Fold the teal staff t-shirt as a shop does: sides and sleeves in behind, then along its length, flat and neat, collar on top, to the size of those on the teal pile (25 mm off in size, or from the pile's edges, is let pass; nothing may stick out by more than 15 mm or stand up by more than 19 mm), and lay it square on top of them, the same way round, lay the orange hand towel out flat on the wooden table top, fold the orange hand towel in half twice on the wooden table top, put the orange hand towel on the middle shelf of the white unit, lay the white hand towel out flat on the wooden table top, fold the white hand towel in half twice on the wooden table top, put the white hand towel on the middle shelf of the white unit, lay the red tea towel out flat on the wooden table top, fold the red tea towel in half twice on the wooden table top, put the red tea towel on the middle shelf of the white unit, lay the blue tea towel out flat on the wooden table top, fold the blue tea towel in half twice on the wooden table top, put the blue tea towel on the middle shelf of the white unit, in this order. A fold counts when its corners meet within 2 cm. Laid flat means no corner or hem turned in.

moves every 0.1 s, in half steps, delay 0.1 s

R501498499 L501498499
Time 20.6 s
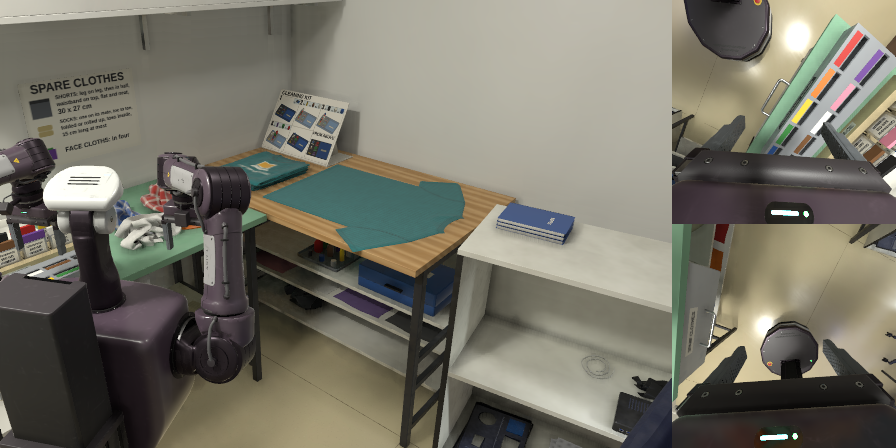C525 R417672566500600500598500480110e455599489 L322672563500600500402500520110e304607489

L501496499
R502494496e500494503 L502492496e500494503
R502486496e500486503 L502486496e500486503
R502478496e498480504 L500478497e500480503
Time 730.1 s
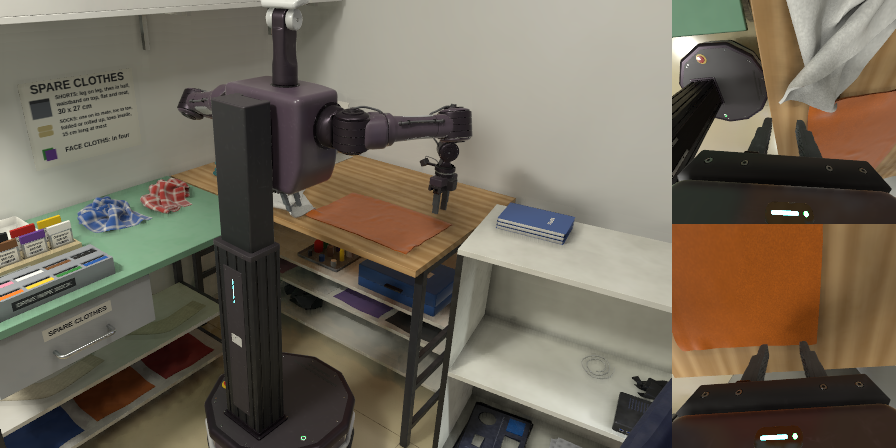C525 R599698691496600496565506576044e589603626 L472700704525597495571485568037e384622729

L454454554493466528500e517536501
L479468540499480520500e535498530
L510480523502494509500e541480541
L520486517502500506500e541476541
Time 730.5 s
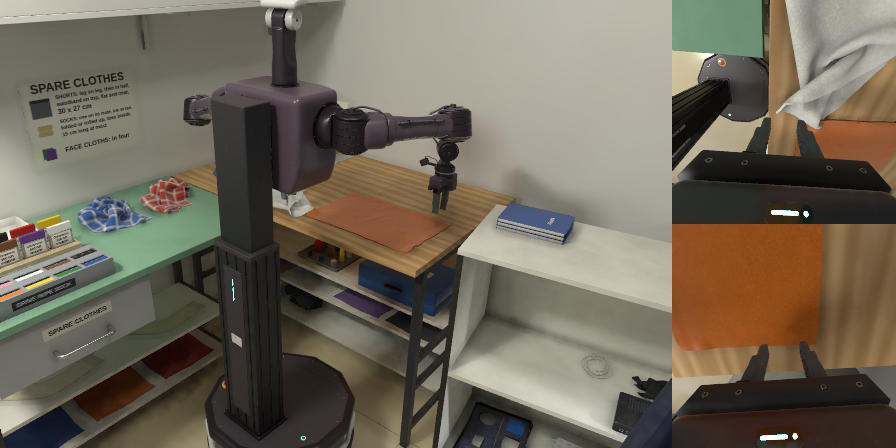C525 R599698691496600496565506576044e589603626 L469694711514599496563494577037e389623733

L518486514501500504504e538476533
L522484518501500504500e542470535
L527484524502500506500e552470537
L532482530502500506500e555466534
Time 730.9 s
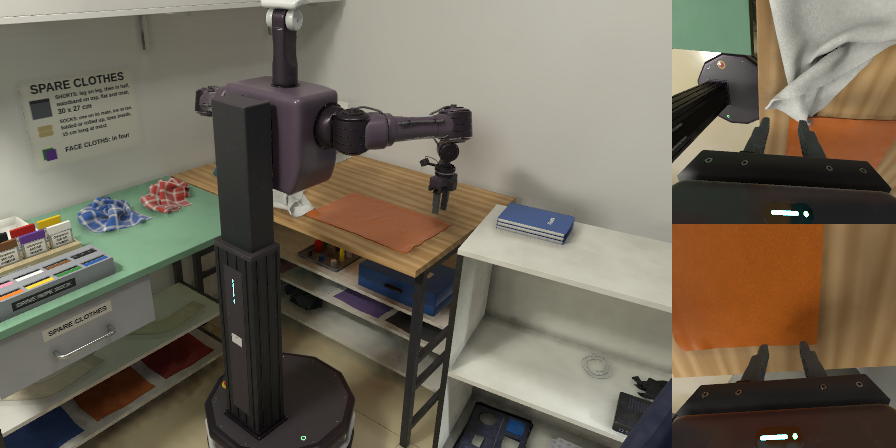C525 R599698691496600496565506576044e589603626 L474691715510599497563496577041e399616741

L538482533502500506503e560464532
L551480546504500507500e577462533
L563480553504500510500e586458533
L566484556504498510500e592460525
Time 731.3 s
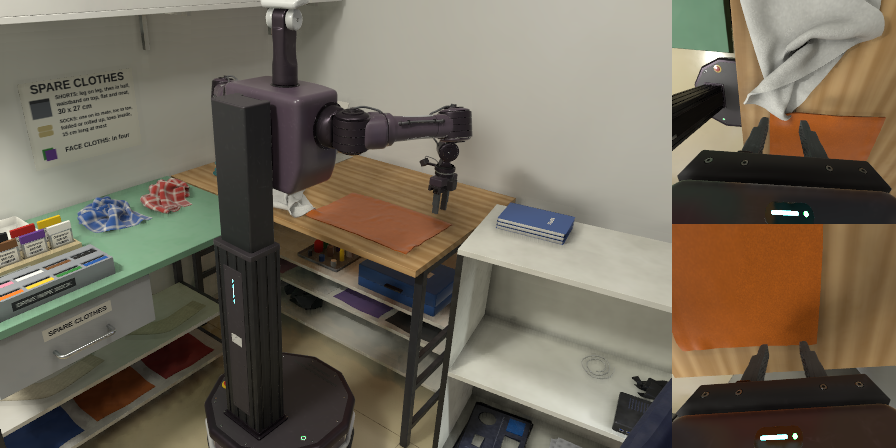C525 R599698691496600496565506576044e589603626 L487687727503600499563499577044e414608748

L563490553502498509500e583464518
L558496547501500504500e567464510
L554500546500500503503e559466506
L554502549e562464501
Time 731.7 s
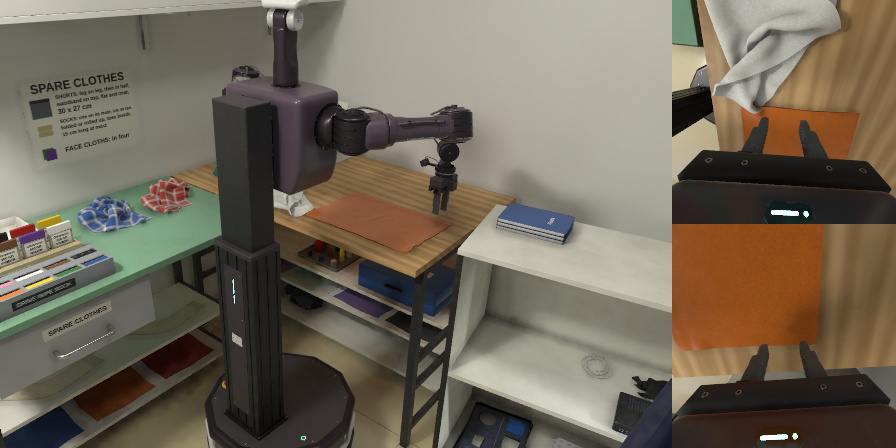C525 R599698691496600496565506576044e589603626 L498686737499600499563501578044e429600750

L557506549500500500500e562466498
L557510549e568470493
L555512547499500501500e569472490
L555514547e572488487
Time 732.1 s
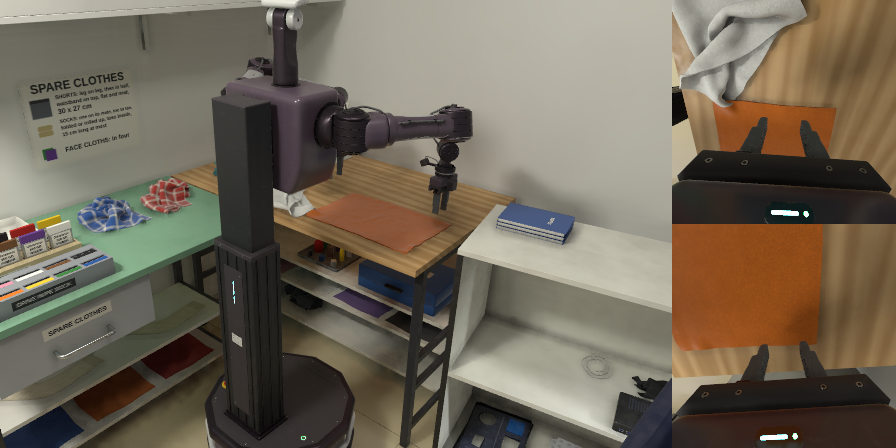C525 R599698691496600496565506576044e589603626 L511689748498600498563503578047e443593749

L557518549
L555524547499500501500
L552526547
L543524537
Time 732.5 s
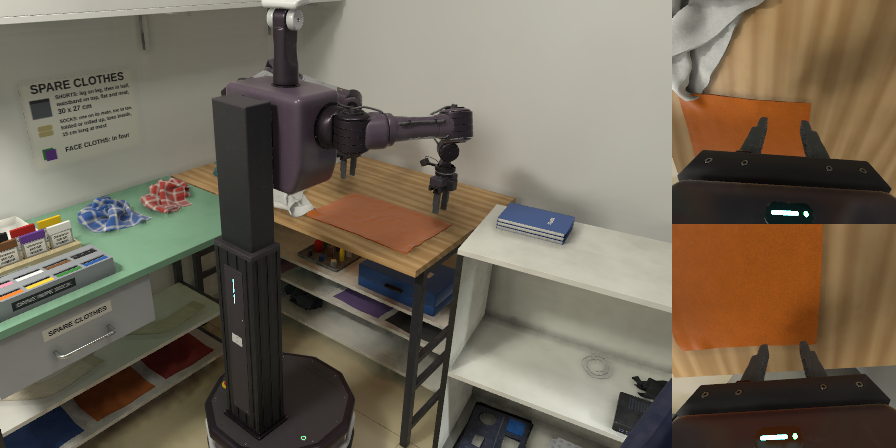C525 R599698691496600496565506576044e589603625 L524694759496600496563505578047e459596745

L531518526
L515508514
L501502501499500499500
L496498498
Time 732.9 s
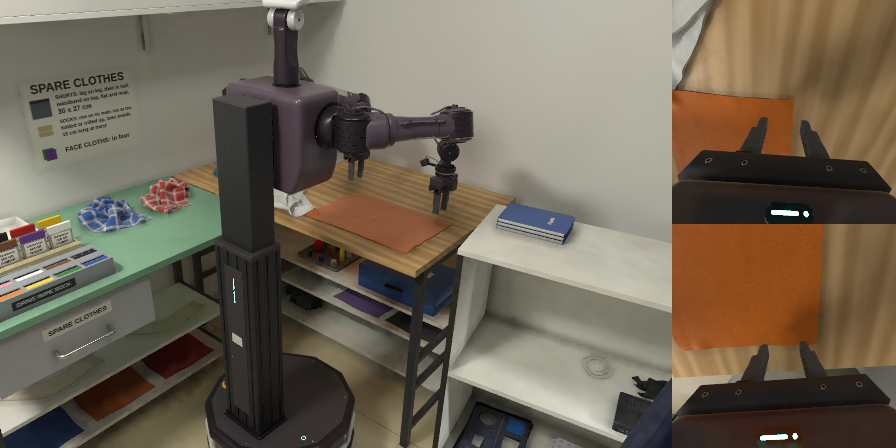C525 R599698691496600496565506576044e589603625 L528697763497600496563505577047e465598743

hold
hold
hold
hold
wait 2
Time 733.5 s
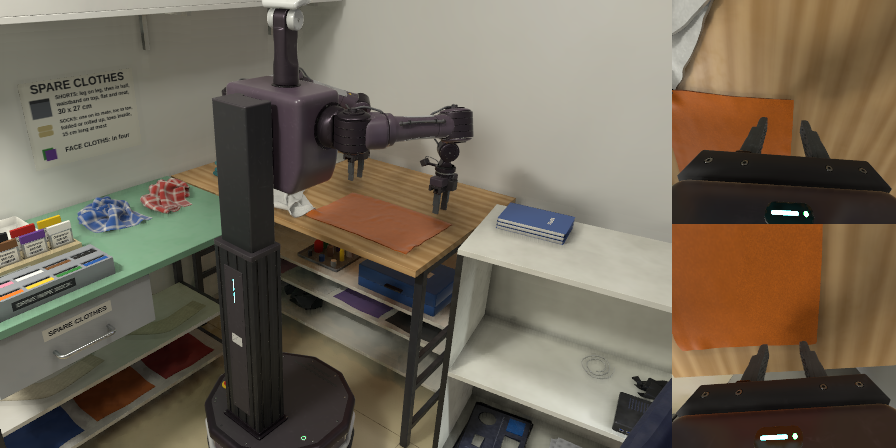C525 R599698691496600496565506576044e589603625 L528696763497600496563505578047e465598743

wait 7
R509506508e491498526 L499508501
R522516518e483496544 L501520504
R532526530500498500500e476512564 L502532506
R538534536497498500500e464530574 L504538507499500501500
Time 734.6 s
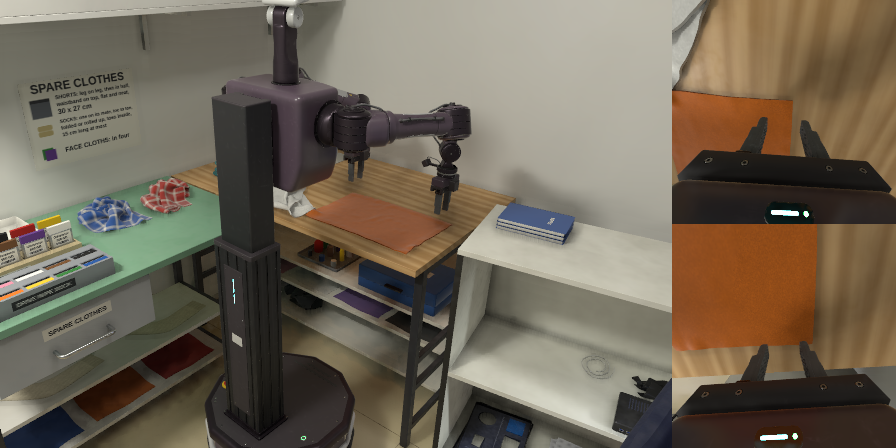C525 R604702695496600496565506576044e586603633 L529701764497600496563505577047e467600742

R534532532e459536571 L504534507
R527526524500498500500e459534563 L501532504
R513524512 L499526501500500500500
R503526503500498497500 L496528496
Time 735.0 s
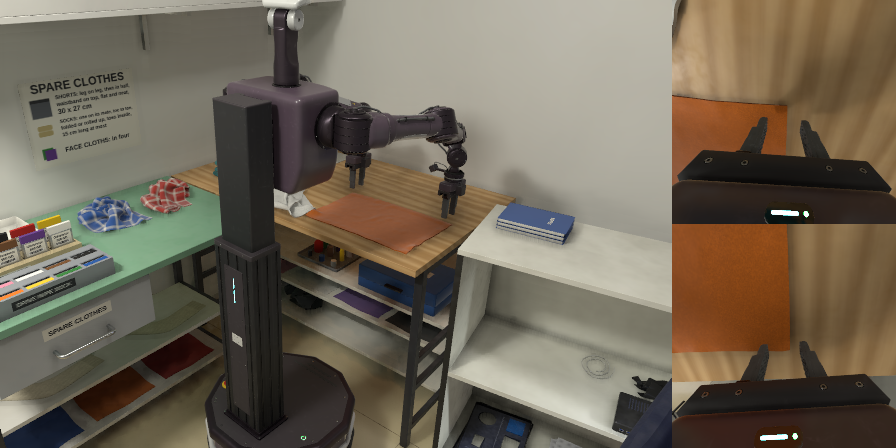C525 R610708701495600494564508577044e579610644 L530708766496600495563507577047e471606740

R499522499 L499522499
R499520496 L496522498
R497516497 L497516500
R497510497500500500500 L497510497
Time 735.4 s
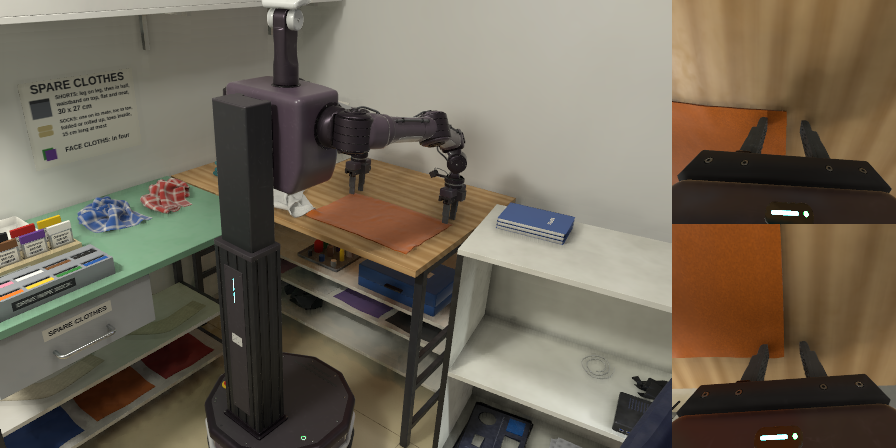C525 R610713701496600494563507577044e577613647 L530713766496600495563507577047e472610739

R496504496
hold
hold
R496500496500500500503
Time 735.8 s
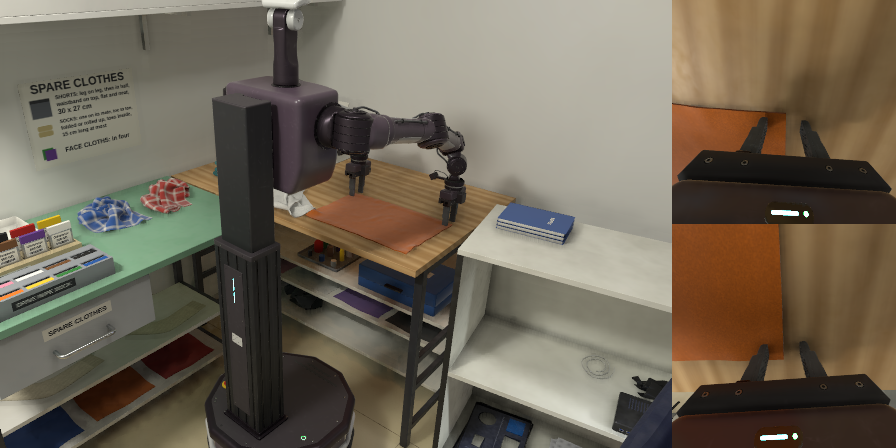C525 R610714702496600494563507577044e576614647 L530714765496600495563507577047e472610738

R496500496500500500503
hold
hold
L499500499
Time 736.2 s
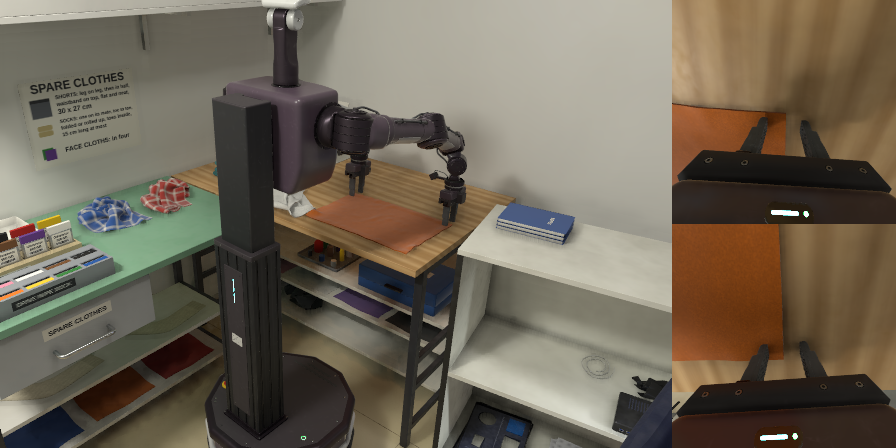C525 R610714701496600494563507577047e576614647 L530714765496600495563507577047e473610738

R496500496500500500493 L497502497500500500493
R493500493 L493502495
R492500491499500501493 L492500494499500501486
R491500490 L493500493
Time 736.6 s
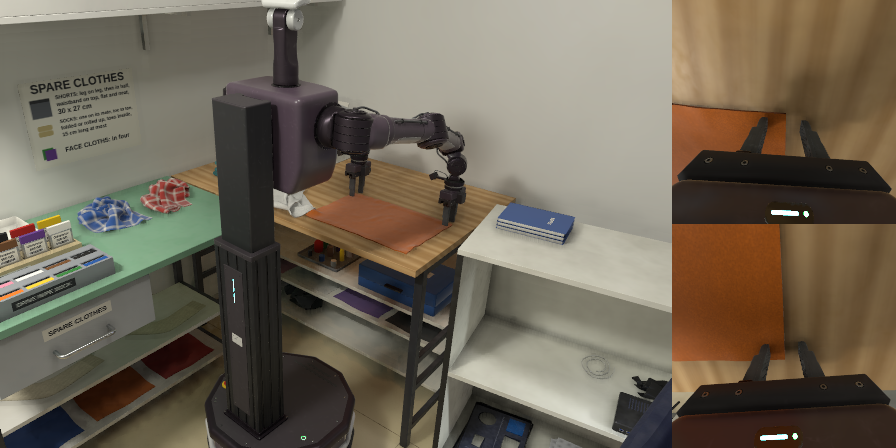C525 R610714701495600494563508577033e576614647 L530714765495600494563507577033e473610738

R492500491499500501493 L493500493497500503494
R492500491497500503500 L492500491
R492500491497500503494 L492500491497500503490
R491500490496500504500 L491500492496500504490
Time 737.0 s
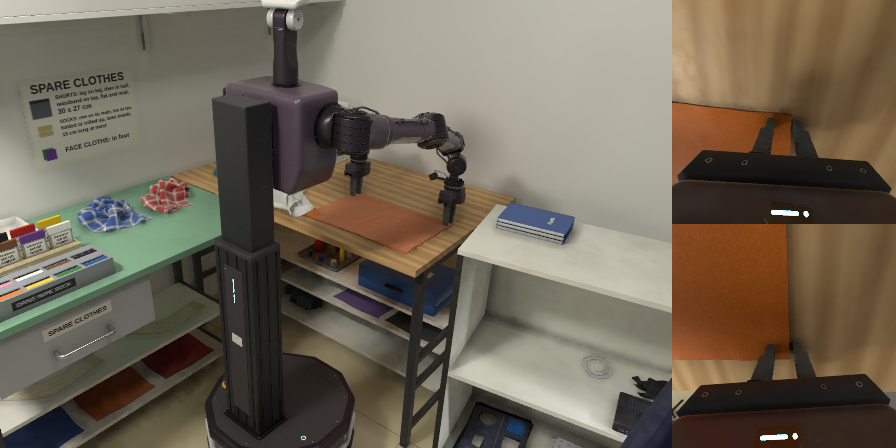C525 R609714700494599492563510577021e576614648 L529714764494600492563510577020e473610738

R491502487494500505490 L492500491496500504494
R490504485493500504490 L492500491494500505500
R491502487491500505494 L489502491493500507494
R488504487491500508494 L489504491491500508494
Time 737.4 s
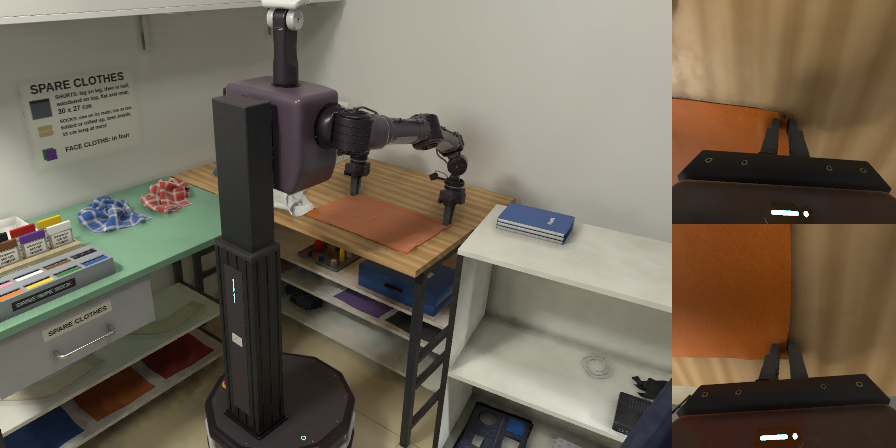C525 R608714699490599487562517576011e569618654 L528714763490599487562516577006e477612735

R485502489493500507494 L492502491491500508500
Re481516512
hold
R491502492499500501500 L495502494
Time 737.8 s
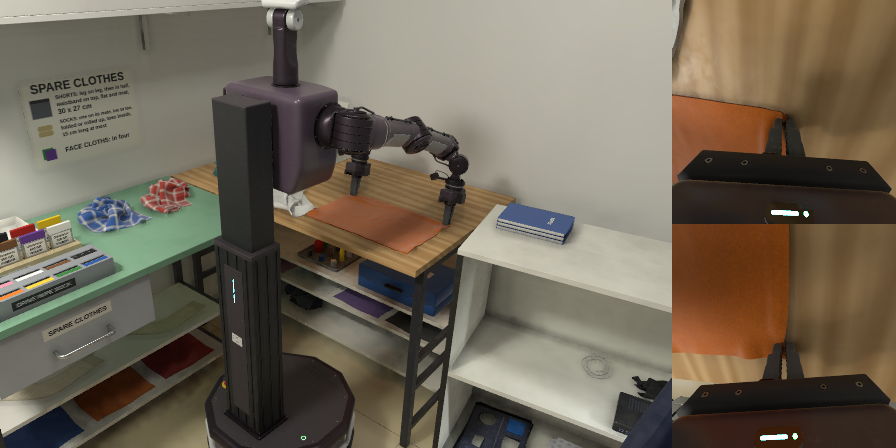C525 R608714698487598484562521576006e564621657 L527714762486598483562521576005e482614731

hold
R493502493
R493502493500500500490
hold
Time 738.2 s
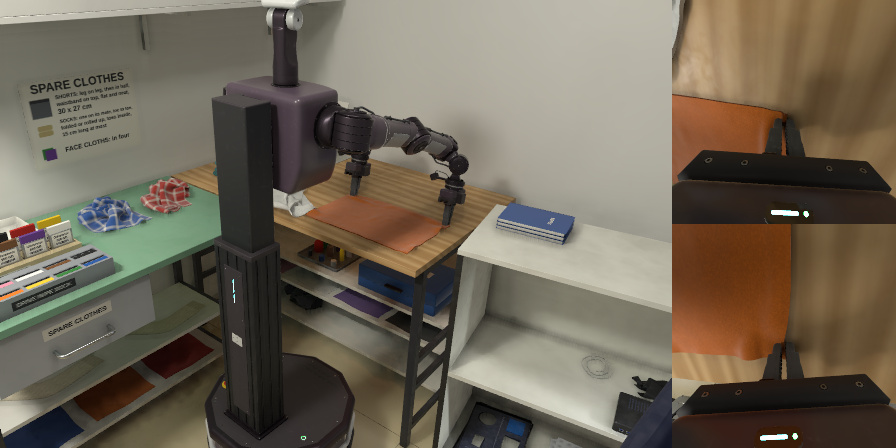C525 R607714698486598483562522576006e564621657 L527714762486598484561521576005e482615731

hold
R495498491503500497500e510496494 L489496491
R492492485e525484483 L489488488503500497500
R486490481503502497500e549474462 L489482488506500495500
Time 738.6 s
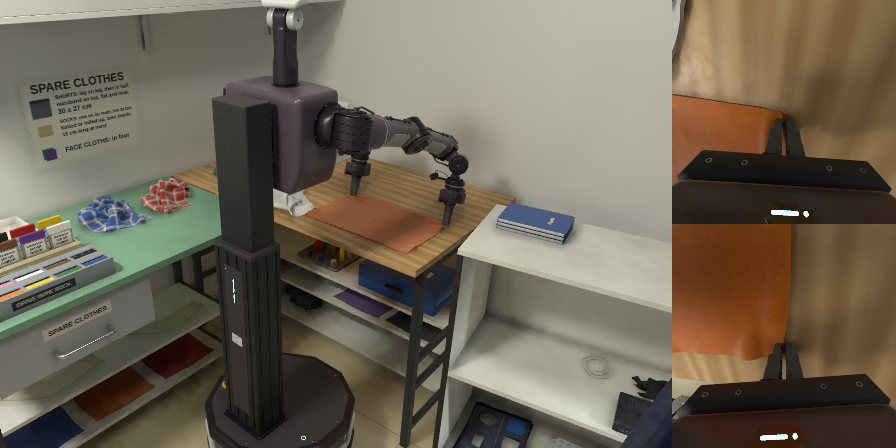C525 R607713697487598484562520576003e567619655 L527713761487598484562520576005e478612734

R487480485504500496500e559468443 L491476490506500495500
R489470488507498493500e559468440 L489474488506500495500
R488464487509500492500e550464439 L488468487507500493500
R487464485509500492500e537462446 L487466485507500493500
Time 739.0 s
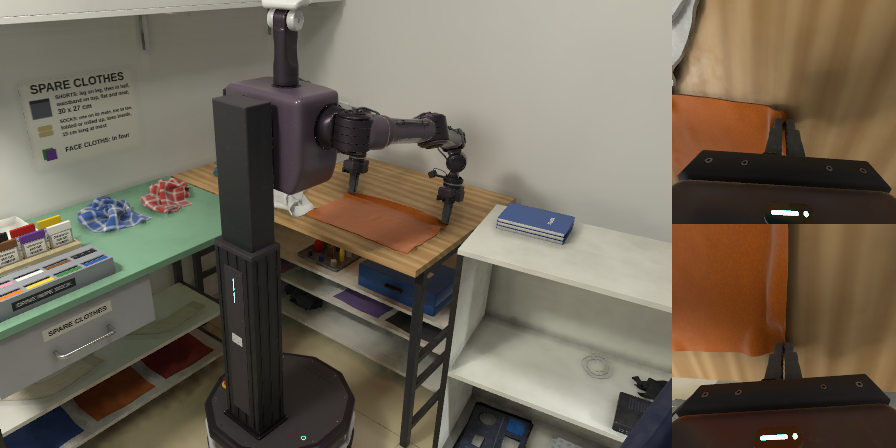C525 R606709695491599488563515577003e581610640 L525709760491599489562515577005e467606742

R487470488509500495500e526472463 L488472487506500495500
R489478491506500498500e513480478 L492478491504500496500
R493488495 L496488496503500497500
hold
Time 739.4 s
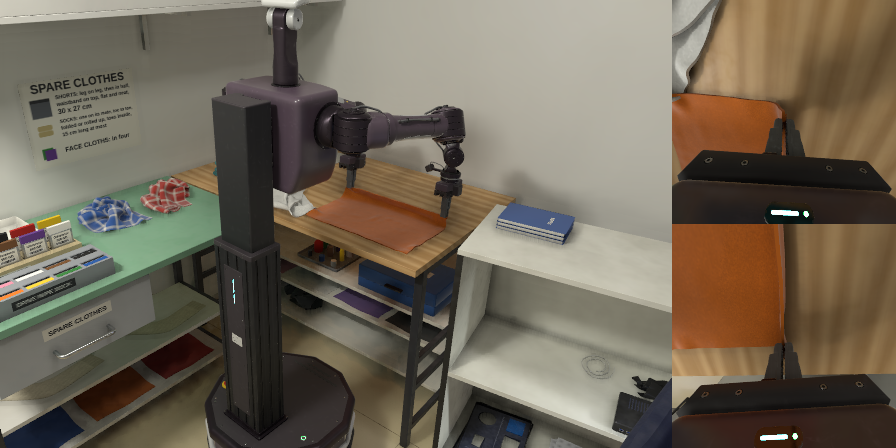C525 R604703693495600493563509577003e586604633 L523703757494600493563509577005e461602745

hold
hold
hold
hold
R496498496 L496500498
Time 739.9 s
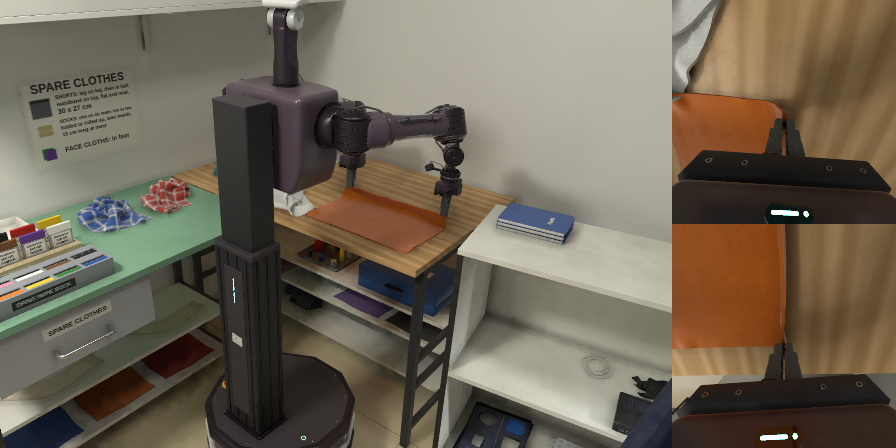C525 R604703693494600493563509577003e586604633 L524703757495600494563508577005e461602745

L496500498
hold
hold
hold
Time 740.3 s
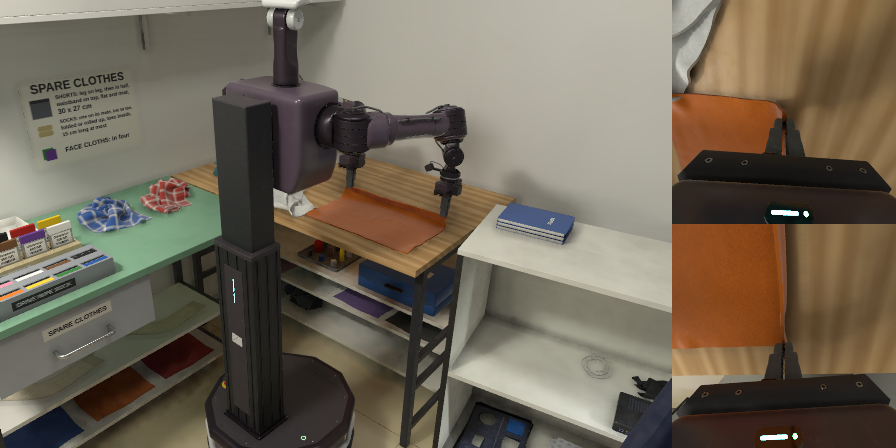C525 R603703693494600493563509577003e586604633 L523703757495600494563508577005e461603745

hold
hold
hold
R492490491501500499500 L493490493501500499500
R487480485504500499500 L488480487502500496500
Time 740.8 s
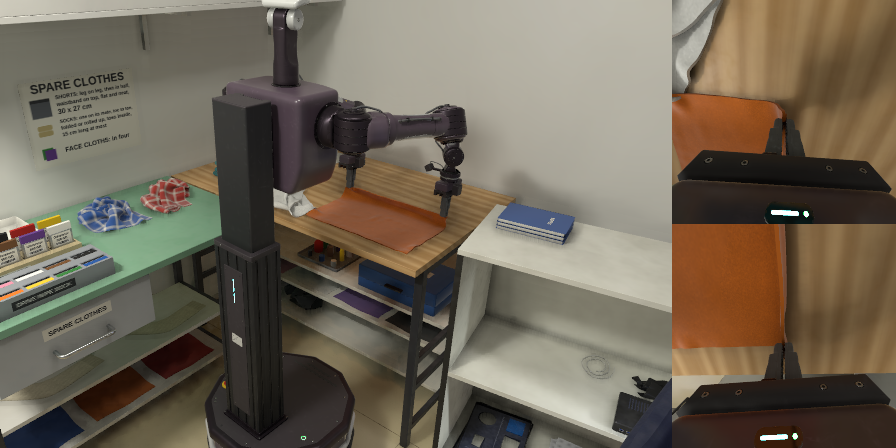C525 R603703693494600493563509577003e587604631 L523703757495600494563508577005e460602745

R481470479507500499500 L481470479503500495500
R476464473507500499500 L478466472502500493500
R473464470509500498500 L478464472502500493500
R473468470509500498500 L475468472502500493500
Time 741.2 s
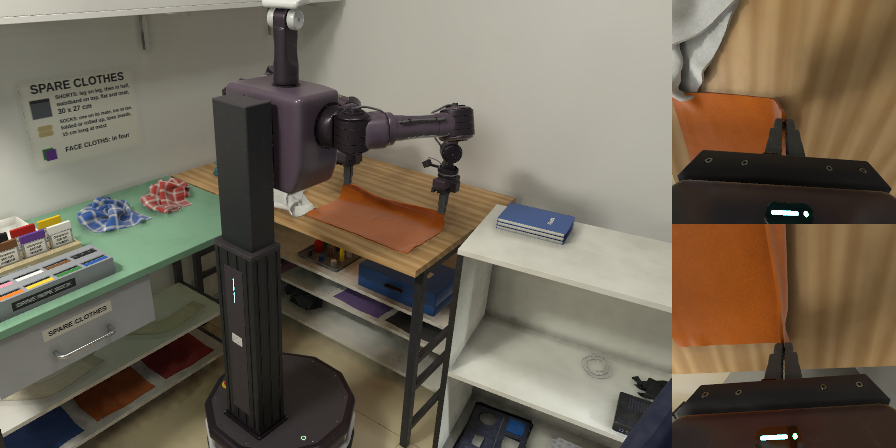C525 R598696687496600499563503577003e591600619 L519696752500600496563503578005e450598748

R473472470507500499500 L475472469503500492500
R472476469508500501500 L475476469503500492500
R471476467511500498500 L474476467502500490500
R469476466513500499500 L471476464503500489500
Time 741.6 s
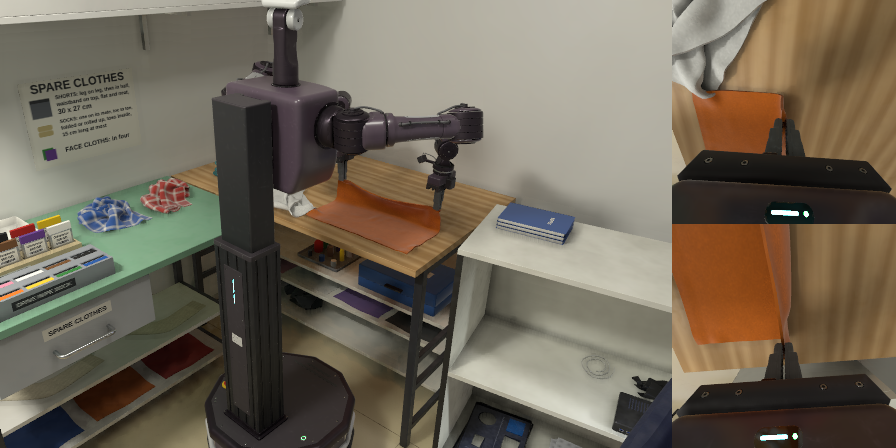C525 R594691682497600505563498577003e593599606 L515691746506600498563498578005e439597750

R468478464513498499500 L468480461505502488500
R470480463513498499500 L470482463504502486500
R470486463513500499500 L470486463502500487500
R469492466514500498500 L470492463503500489500
